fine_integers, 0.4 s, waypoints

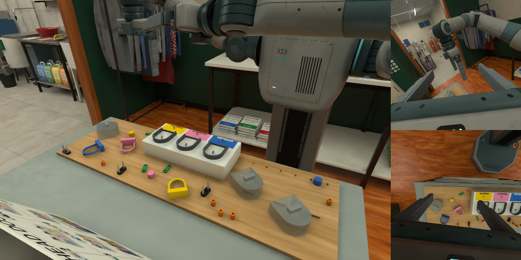R 420 -463 1105, 0 0 -100, 0 100 0, 128. L 476 -255 1254, -32 -93 -19, -91 35 -20, 128. Camera 971 186 1327, -69 -52 -50, -59 81 -3
41962,-46313,110465,5,-31396,-34,12800,47645,-25520,125351,9303,-16373,10295,12800

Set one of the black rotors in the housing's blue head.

41966,-46307,110470,8,-31407,-22,12800,44836,-22469,118405,4867,-21864,9155,12800
